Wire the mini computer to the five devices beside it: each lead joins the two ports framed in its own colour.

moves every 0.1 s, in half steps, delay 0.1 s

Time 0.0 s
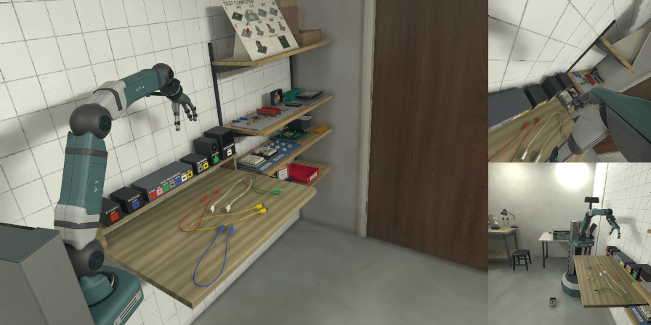C524 R434594574501600500534500594096t515488623i521606624m504606625e397556464

hold
Rm500498500
Ri498500500m500481499
Ri496500500m500456485
Ri495500500m501445462
Rm502460457
Ri498500500m502483470
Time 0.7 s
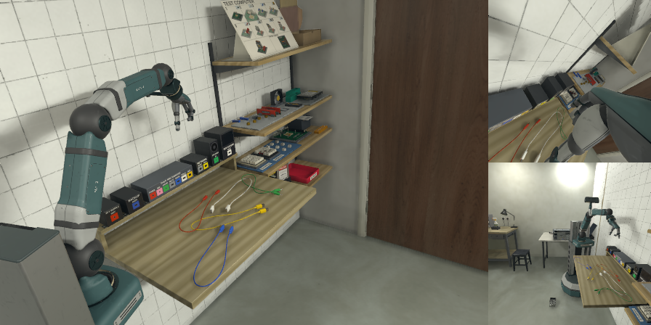C524 R434594574501600500534500594073t515488623i516604624m505547591e397556464

hold
Rm500499494
Rm500500495
R500496500
R500484500e500484500
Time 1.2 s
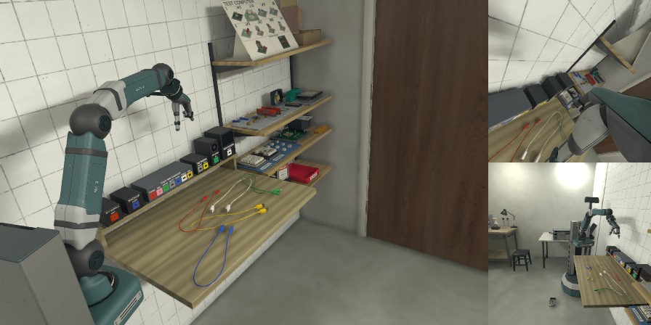C524 R434594574501600500534500594072t515488623i516605624m506543575e397556464

R500470500e500468500
R500458500e500458500
R500448500e501458501
R500448500e501458501
R500456500e500458500
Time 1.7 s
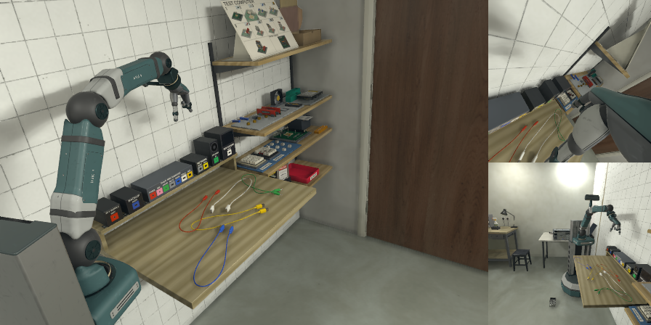C524 R434582574501600500534500594072t515488623i516605624m506543574e397546464

R500458500e500458500
R500458500e500458500
R500458500e500458500
R500460500e500458500
R500460500e500458500
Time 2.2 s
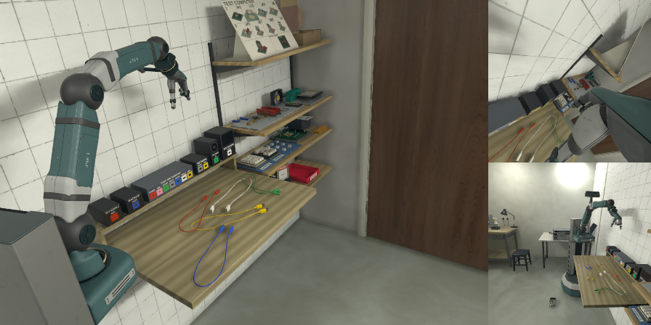C524 R434570574501600500534500594072t515488623i516606624m506543574e397534464

R501460499e500458500
R501466499e500458497
R500478500e500464497
hold
hold
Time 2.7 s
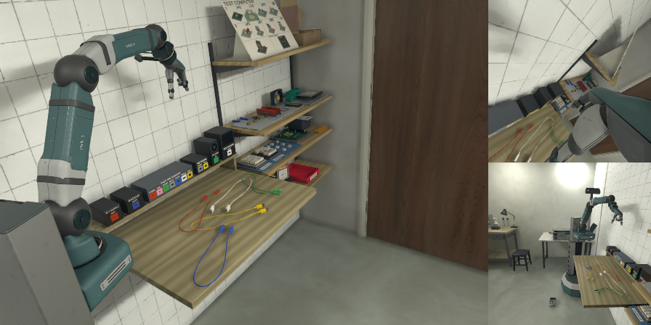C524 R434564574501600500534500594072t515488623i516606624m506543574e397525463

hold
hold
hold
B498500501
B491500505
B479500512
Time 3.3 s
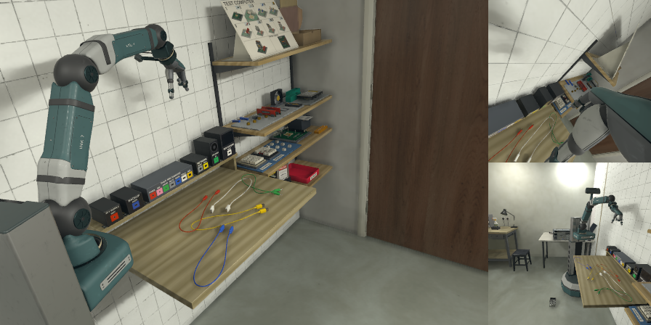C524 R433564574501600500533500594072t515488623i516606624m506543574e397525462

B466499520
B455499526
B447499530
R500498497 B441498533
B437498537
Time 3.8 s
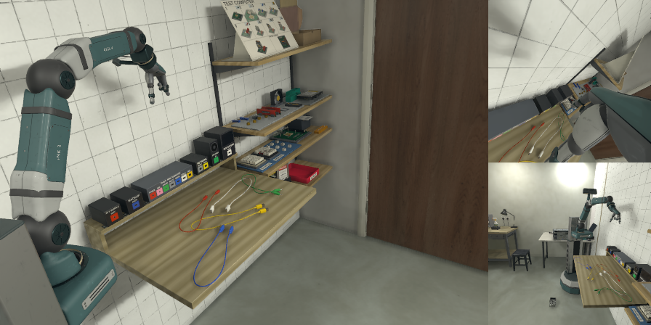C524 R410564555501600500524500597072t515488623i516606624m506543574e385525440

B435498537
B437498535
B441498534
R500502503 B448498529
B457499524
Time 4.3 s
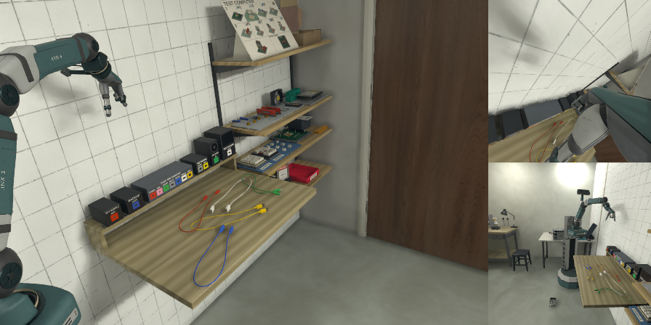C524 R384564528501600500512500599072t515488623i516606624m506543574e372525409

B467499517
R504502504 B479499511
B491500505
hold
B500500501
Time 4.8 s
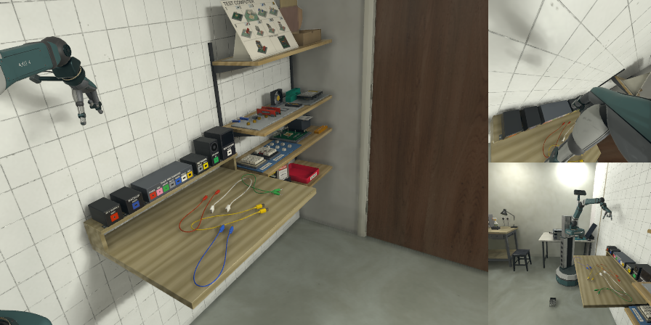C524 R375564516501600500507500600072t515488623i516606624m506543574e369525399

B498500502
B497500502
B496500503
B495500503
B494500504
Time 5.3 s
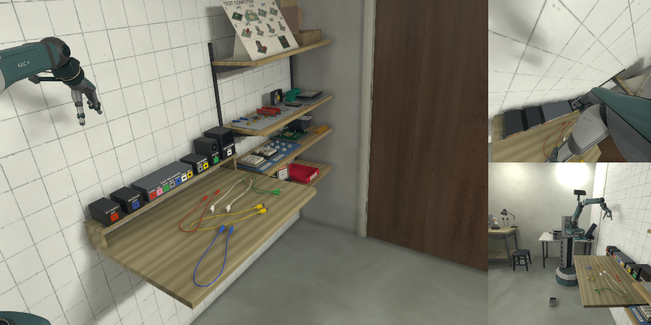C524 R374564515501600500506500600072t515488623i516606624m506543574e369525398

B493500504
B492500504
B492500504
B492500505
B491500506
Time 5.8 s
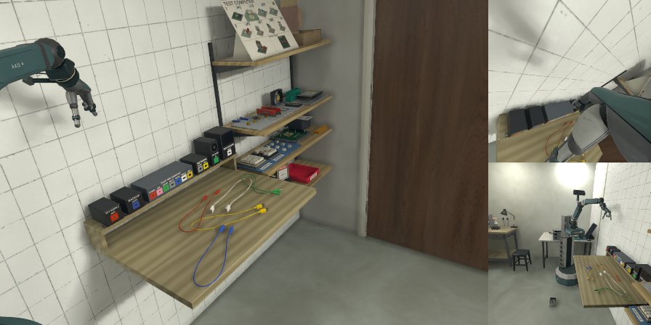C524 R371564511501600500505500600072t515488623i516606624m506543574e368525394

B490500506
B490500506
B490500506
B489500506
B489500506
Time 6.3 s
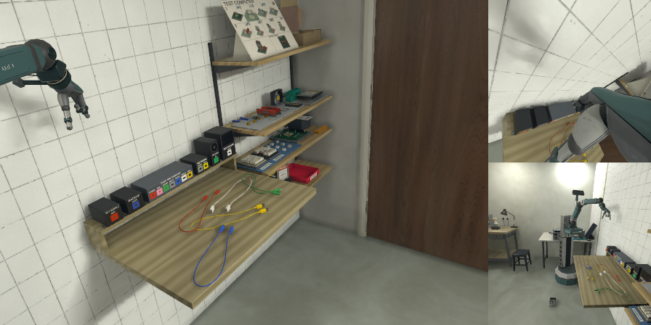C524 R367564506501600500503500600072t515488623i516606624m506543574e366525388

B489500506
B489500506
B489500506
B490500506
B490500506
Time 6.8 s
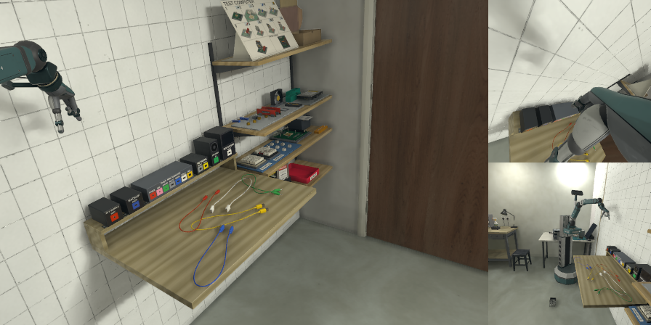C524 R363564499501600500500500600072t515488623i516606624m506543574e365525383

B490500506
B490500506
B491500505
B492500504
B492500504
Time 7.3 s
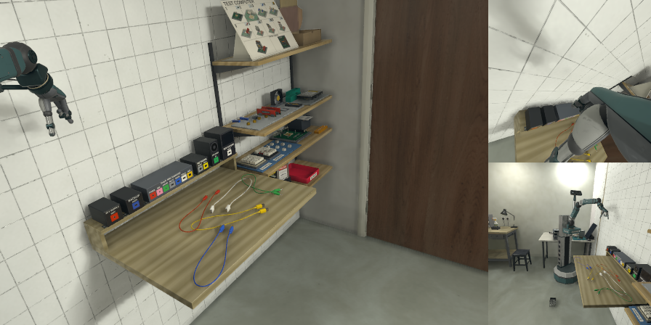C524 R359564494501600500498500600072t515488623i516606624m506543574e364525378

B493500505
B494500504
B494500503
B495500503
B496500502
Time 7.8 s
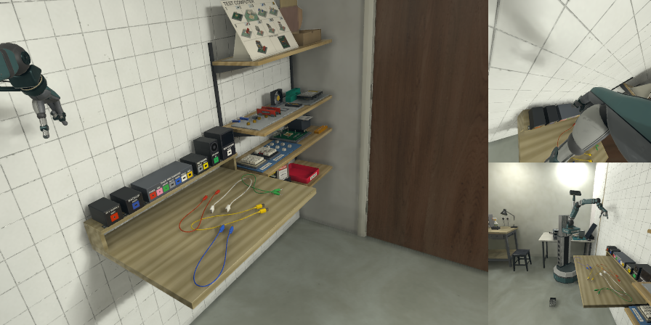C524 R357564491501600500497500600072t515488623i516606624m506543574e363525374

B497500502
hold
B499500501
hold
hold
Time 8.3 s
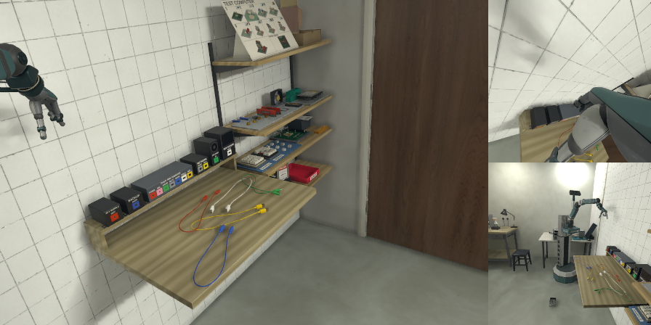C524 R356564490501600500496500600072t515488623i516606624m506543574e363525373

hold
hold
hold
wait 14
R501514487501494496500t500510501i500490501
R501530474505488491500t500512501i500489501
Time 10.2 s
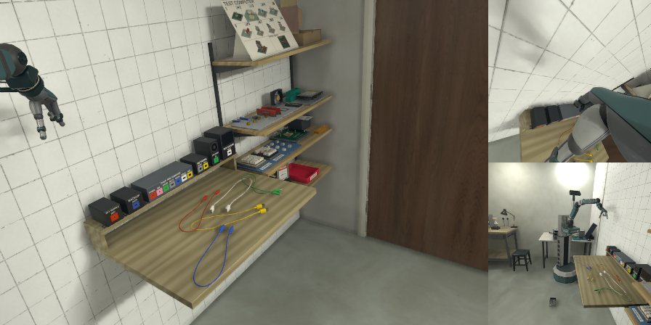C524 R356566488503600501493499600063t515494624i516599625m506543574e363525372

R500542460508482488500t500514501i500486501
R500552452509478484500t500512500i500487500
R501560448509476481500t500513500i500487500
R501564445510474480500t500512500i500488500
R502564443510474480500t500511500i500488500
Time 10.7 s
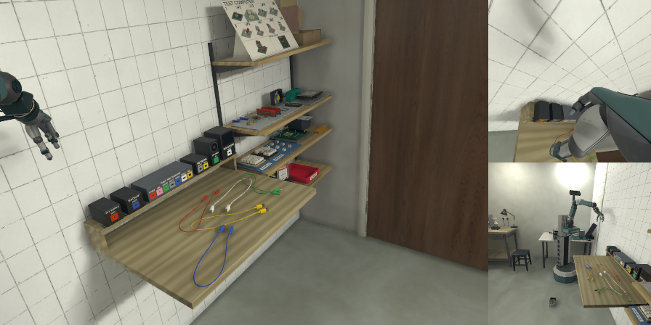C524 R357580477516598511474493596036t515511624i516581625m506543574e363519356

R502564443509474478500t500510500i500488500
R501566445509474478500t500509500i500495500
R499566443509476478500t500508500i500495500
R501564442510476480500t500502499i500495499
R502564443510476477500t501512497i501483496m500500497
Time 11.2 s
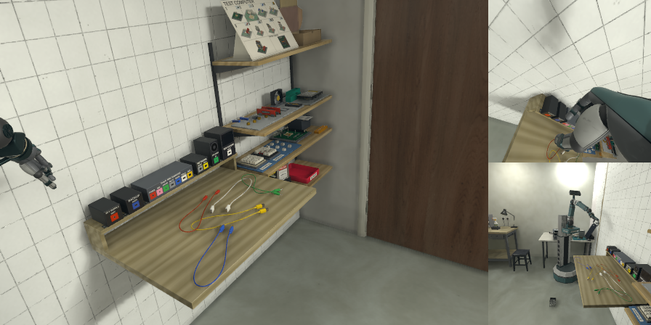C524 R358597462532591526451492587017t515524624i516568625m506543574e364516343

R504564445510478477500t500504499i500496499m500500499
R501564448509478478500t501513497i501491497m500500498
R500554455509482481500t499496501i499508502m500500502
R501542463505486486500t499495502
R500524479502492491500
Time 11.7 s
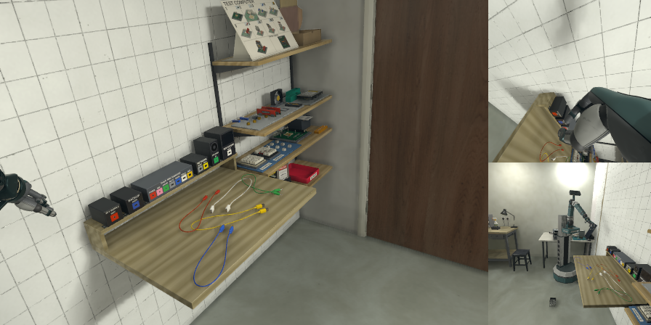C524 R359612449542581541434497575012t515528624i515566625m506543574e364516337

Rt500497501
hold
hold
B500500499
B501500496
B503500491
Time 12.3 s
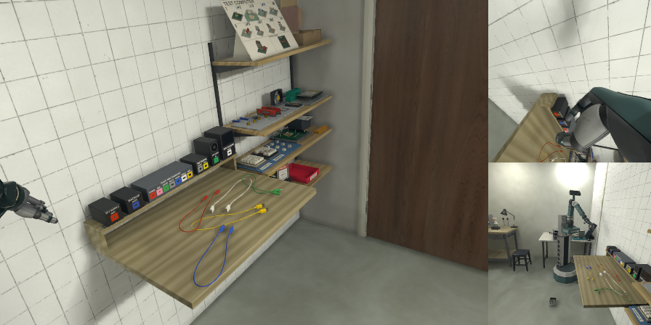C524 R359613448542581541434497575014t515526624i515567625m506543574e364516337

B504500485
R501500501 B505500480
B506500476
B508500471
R501500501 B509500467
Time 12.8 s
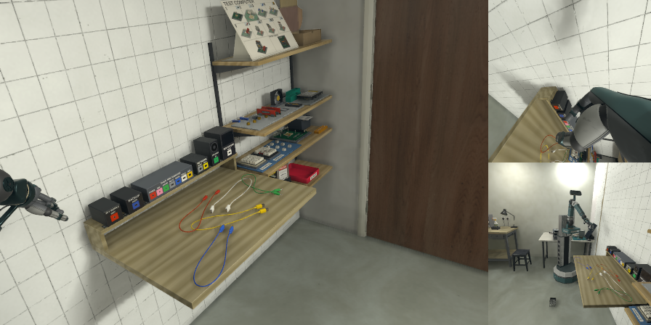C524 R368613451545581538439497579014t515526624i515567625m506543574e365516340

B511500462
B512500458
B513499453
B514499449
B515499446
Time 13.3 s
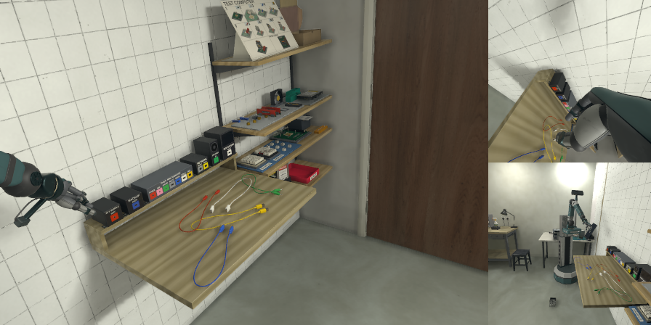C524 R392613456551581529454497589014t515526624i515567625m506543574e369516347

B515499443
R501500499 B516499439
B518499435
B519499432
B520499429
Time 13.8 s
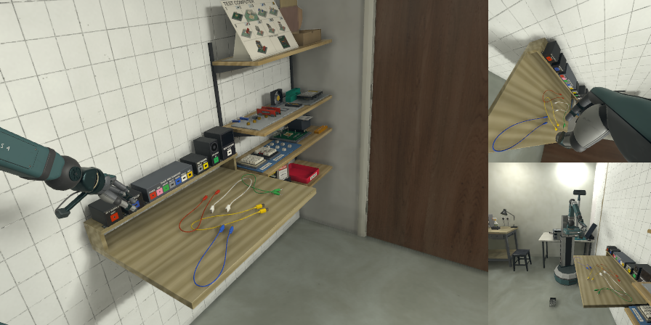C524 R420613455556581518474497596014t515526624i515567625m506543574e376516354

B520498426
B521498423
R503500500 B522498422
B522498421
B522498418
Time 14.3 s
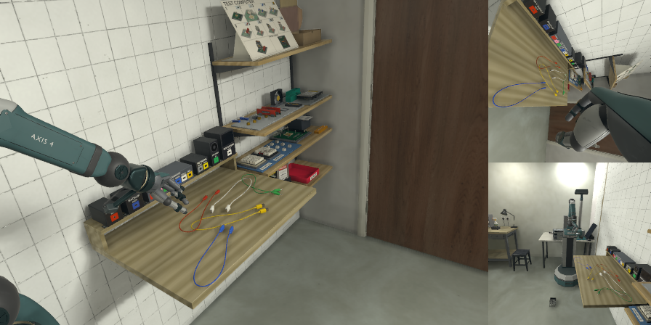C524 R458613445559581501502497600014t515526624i515567625m506543574e387516361

B523498417
B524498416
B523498415
B523498414
B524498413
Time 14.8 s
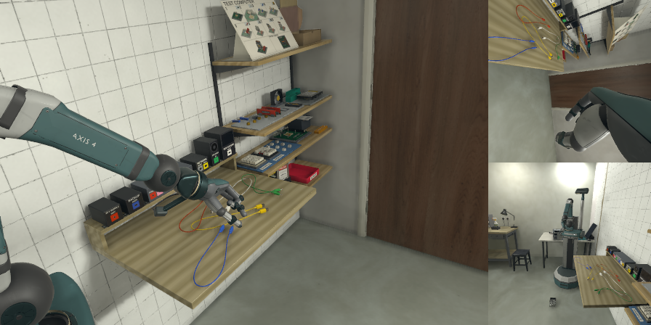C524 R494613422556581482534497594014t515526624i515567625m506543574e400516364

B524498413
B524498412
B524498414
B524498414
B523498415
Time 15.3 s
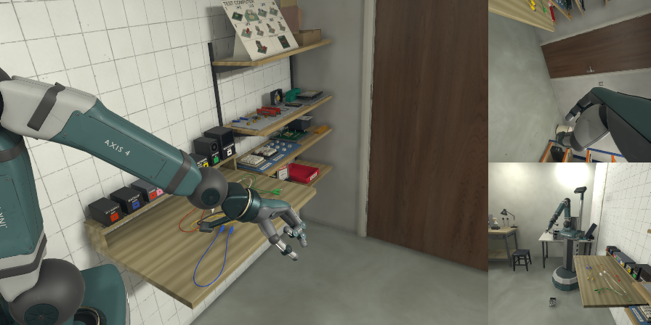C524 R522613387548581465562497578014t515526624i515567625m506543574e415516363

B522498417
B522497418
B522497419
B522498424
B521498427
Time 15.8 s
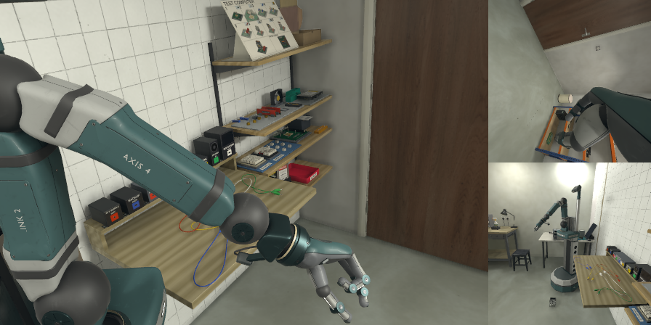C524 R537613347534581452584497555014t515526624i515567625m506543574e427516358

B520498427
B519498429
B519498432
B518498436
B517498438
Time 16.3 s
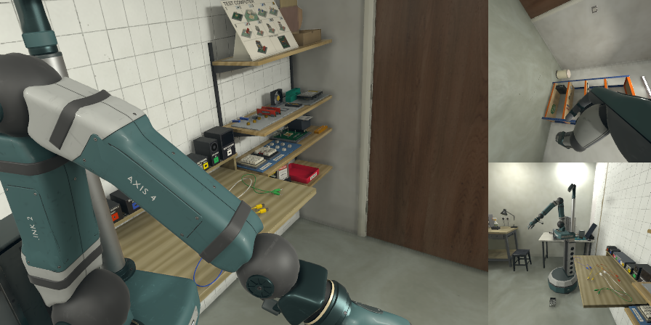C524 R539613307519581444596497528014t515526624i515567625m506543574e436516350

B515498443
B514498446
B513498450
R500500500 B513498454
B512498458
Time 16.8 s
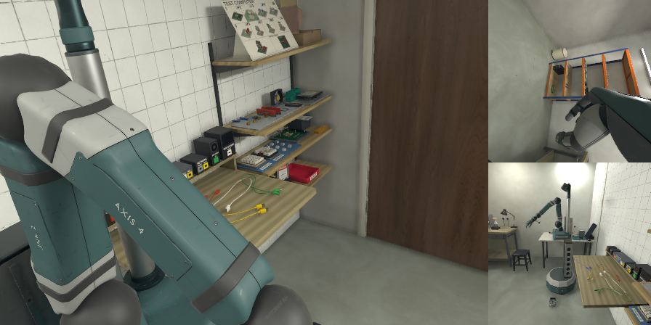C524 R534613283508581442599497510014t515526624i515567625m506543574e442516343

R500500500 B510498463
B508498467
B507498471
B506498474
R500500500 B505498480
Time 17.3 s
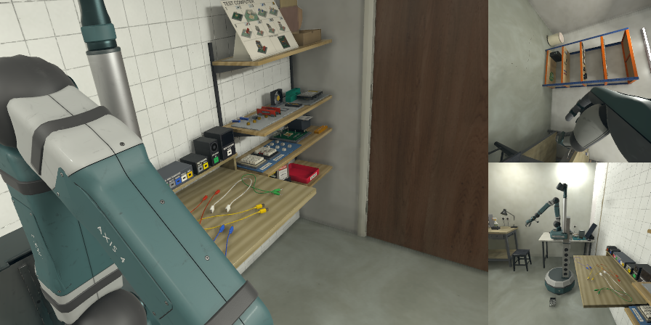C524 R528613265501581441600497497014t515526624i515567625m506543574e444516338

B504498485
R500500503 B503499489
hold
R500500500 B501499498
B503499503
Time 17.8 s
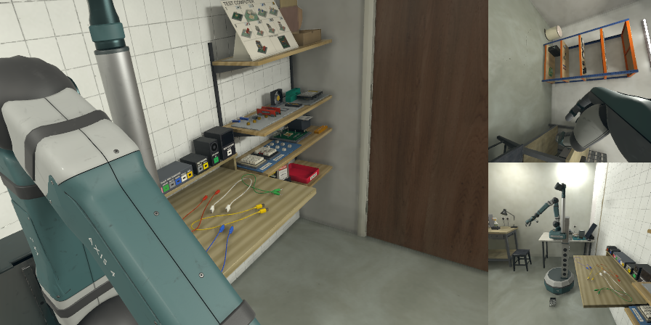C524 R527613262499581441600497494014t515526624i515567625m506543574e445516337

B508499508
B512499516
B516499525
B520499532
B525500538
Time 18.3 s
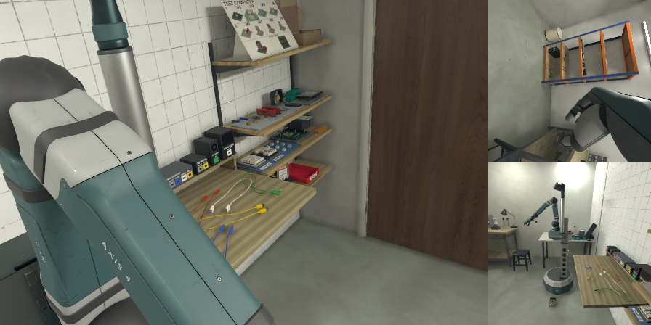C524 R534613261501581441600497497014t515526624i515567625m506543574e450516333

B528500545
R503500500 B532501551
R501500501 B535501556
B539502560
B543503564
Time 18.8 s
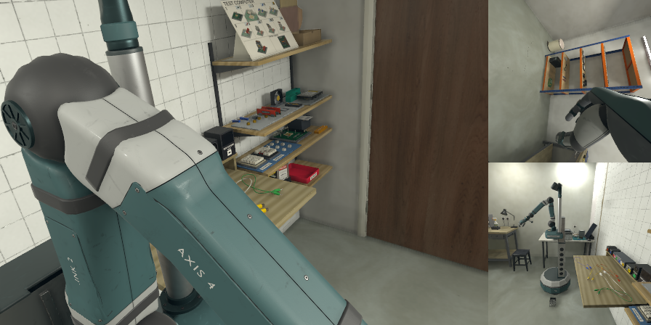C524 R558613266509581442599497511014t515526624i515567625m506543574e466516325

B546504568
R501500501 B548504569
B552505571
B555505574
B557506575
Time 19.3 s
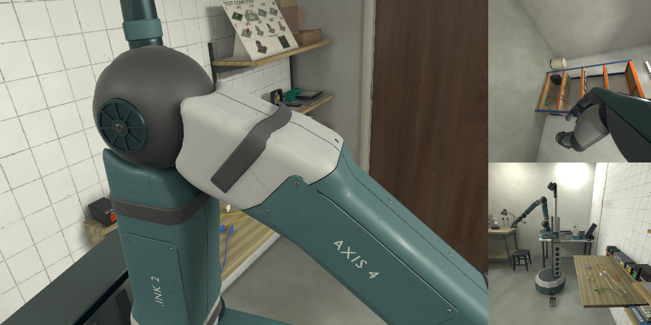C524 R594613282523581446594497534014t515526624i515567625m506543574e492516318

B559506576
B561506577
B563507578
R501500501500500500500 B566507580
B567507578
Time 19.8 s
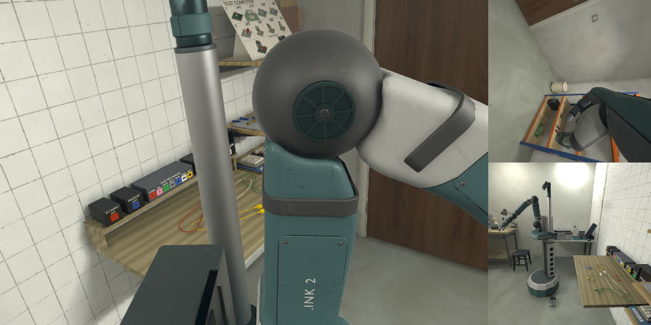C524 R634613314538581455580497560014t515526624i515567625m506543574e526516318

B567507578
R499500501 B568507581
B569507581
B570507582
B570507583
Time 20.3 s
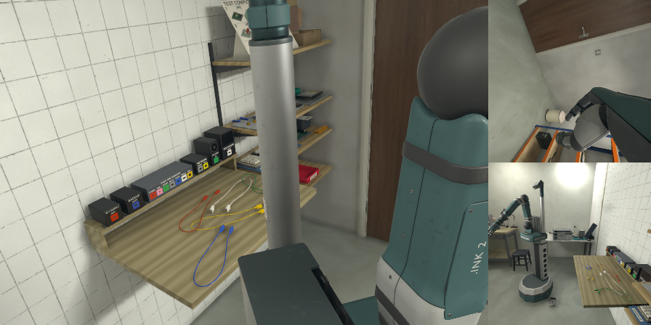C524 R668613364551581471554497584014t515526624i515567625m506543574e562516329

B570507583
B569506582
B569506581
B569506581
B568506579
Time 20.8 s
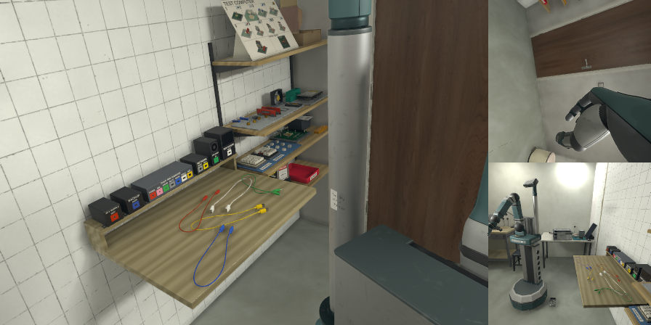C524 R682613420558581489524497597014t515526624i515567625m506543574e593516352

B566506577
B564505575
B563505573
B562505572
B560504570
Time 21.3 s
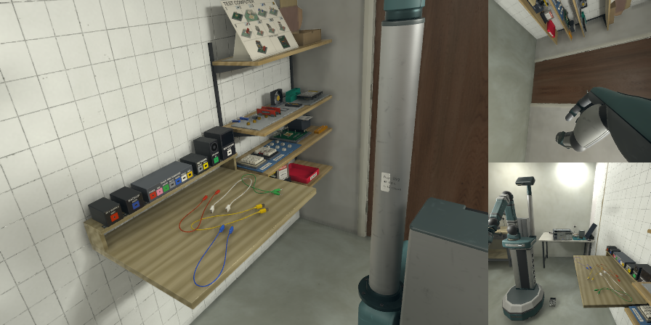C524 R679613468558581505496497600014t515526624i515567625m506543574e614516381

B558504566
B555503563
B553503560
B551503558
R500500500 B547502555
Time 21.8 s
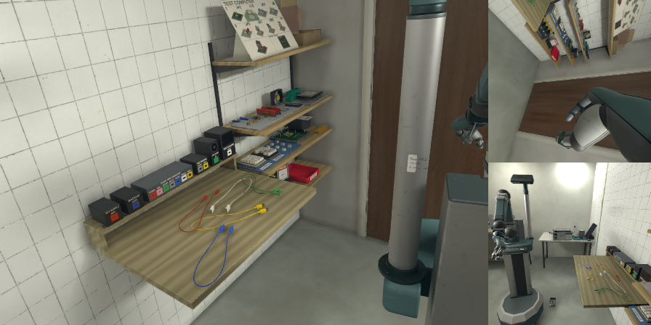C524 R664613511555581520470497595014t515526624i515567625m506543574e624516410

B544502550
B541502547
B538501544
B534501539
B531501535
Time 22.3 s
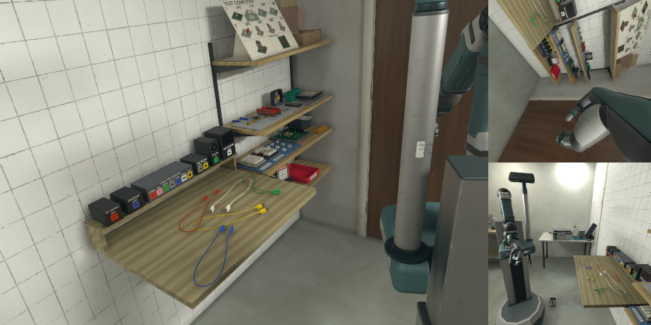C524 R646613540550581530452497588014t515526624i515567625m506543574e626516432

B527501531
R500500500 B524500526
B520500522
B516500518
R501500499 B512500515
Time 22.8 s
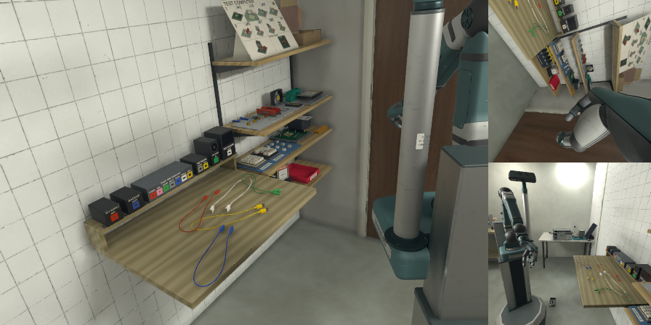C524 R633613556546581536442497582014t515526624i515567625m506543574e626516445

B508500511
B504500507
hold
hold
hold
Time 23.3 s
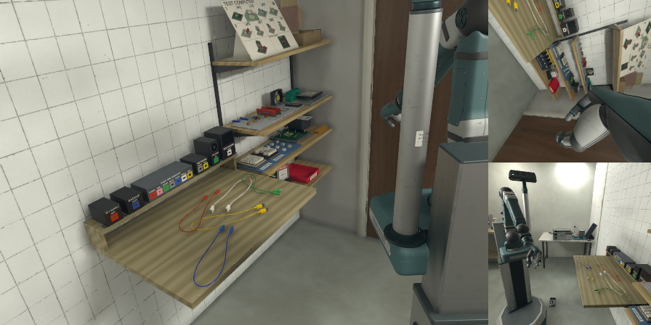C524 R631613558546581537441497581014t515526624i515567625m506543574e626516447

hold
hold
hold
hold
B503500503
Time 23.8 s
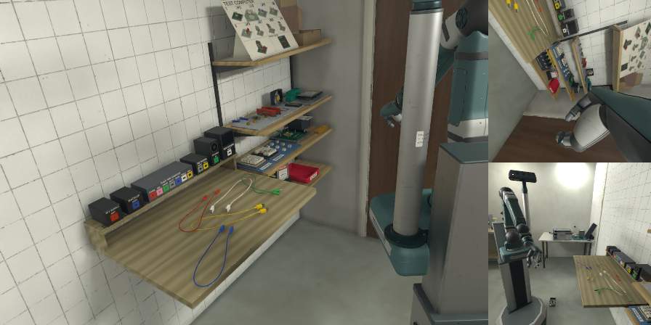C524 R631613558546581537441497580014t515526624i515567625m506543574e626516447

B510500512
B520500523
R499502504 B531501534
B540501544
B548502553
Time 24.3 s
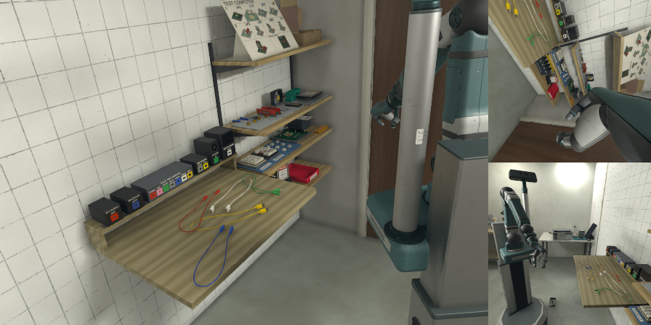C524 R617613571541581542432497574014t515526624i515567625m506543574e624516460

R499500501 B554503563
B560504570
B563504573
B564504575
R499500499 B565504577
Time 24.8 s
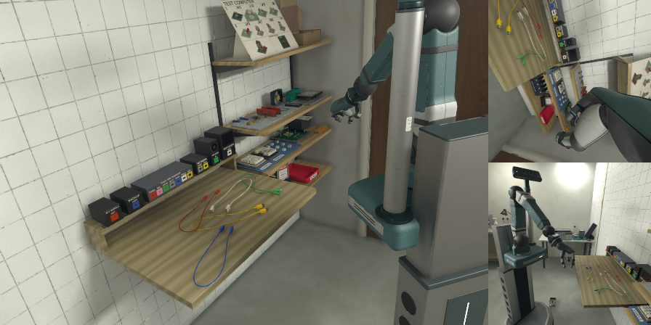C524 R582613594530581550417497556014t515526624i515567625m506543574e613516490

B564504576
B560504572
B555504567
B550503559
B542503548
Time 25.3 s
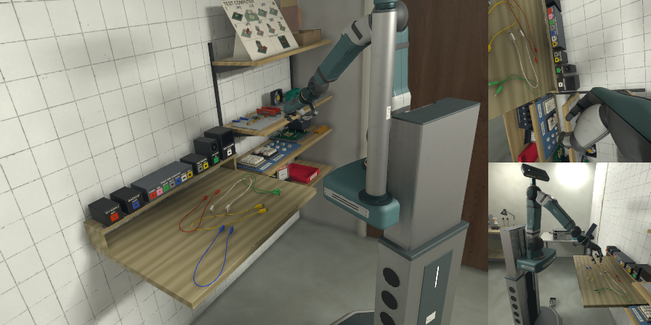C524 R536613608516581557405497531014t515526624i515567625m506543574e595516517

B533502538
R503498497 B524501527
B514501515
R503500500 B505501507
B500501507
